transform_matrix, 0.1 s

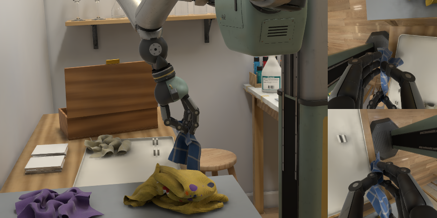R 288 -12 124, -32 6 -95, -93 16 32, 0, tips 0 -10 144, 23 -3 144, 0 8 149, -23 -7 143. L 319 148 152, -33 7 -94, 93 -17 -34, 0, tips 0 5 142, 23 -10 147, 0 -11 146, -23 -10 147. Base. Camera 666 1471 511, -21 -95 -22, -97 22 -5
right matrix: -0.173 -0.933 -0.316 0.288 -0.985 0.161 0.062 -0.012 -0.007 0.322 -0.947 0.124; gripper: 0.000; thumb: 0.000 -0.010 0.144; index: 0.023 -0.003 0.144; middle: 0.000 0.008 0.149; ring: -0.023 -0.007 0.143
left matrix: 0.178 0.926 -0.333 0.319 0.984 -0.166 0.066 0.148 0.006 -0.339 -0.941 0.152; gripper: 0.000; thumb: 0.000 0.005 0.142; index: 0.023 -0.010 0.147; middle: 0.000 -0.011 0.146; ring: -0.023 -0.010 0.147
base: 0.000 0.000 0.000

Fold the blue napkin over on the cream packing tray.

right matrix: -0.173 -0.903 -0.393 0.272 -0.985 0.157 0.074 -0.010 -0.005 0.400 -0.917 0.121; thumb: 0.000 0.005 0.137; index: 0.023 -0.004 0.143; middle: 0.000 -0.008 0.142
left matrix: 0.179 0.895 -0.409 0.302 0.984 -0.161 0.078 0.151 0.004 -0.416 -0.909 0.149; gripper: 0.001; thumb: 0.000 -0.001 0.139; middle: 0.000 -0.002 0.142
